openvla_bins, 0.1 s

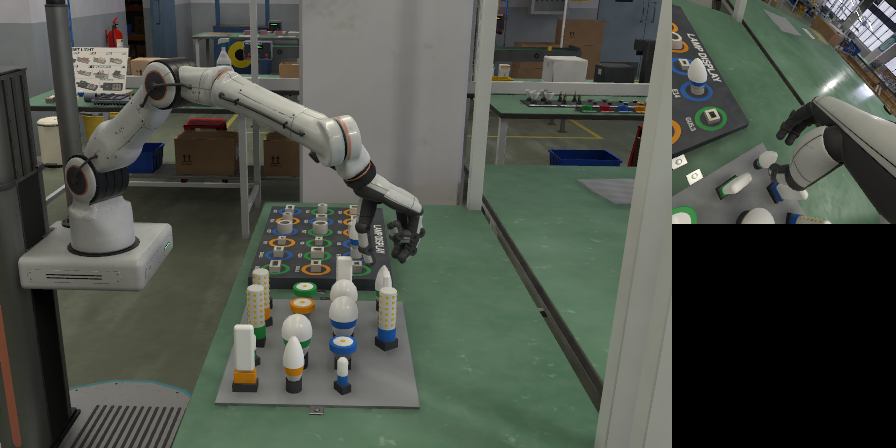R 103 64 1482, -2 95 32, 88 -14 46, 49, tips 21 31 177, 34 102 178, 9 101 178, -14 57 94, -31 55 84. Base. Camera 662, 1 -95 -32

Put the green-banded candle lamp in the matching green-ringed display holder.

126 139 132 128 128 128 79 128 132 128 128 124 128 128 125 128 128 128 128 128 128 128 128 128 128
